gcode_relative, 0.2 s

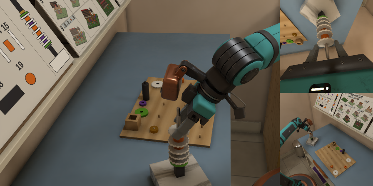R 518 297 1026, 57 3 -82, -6 100 0, 53. Camera 423 1002 1564, 22 -83 -52, -97 -22 -7

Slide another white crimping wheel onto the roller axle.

G91 G1 X-0.1 Y-0.4 Z-1.7 A0.0 B0.0 C0.0 S42.8
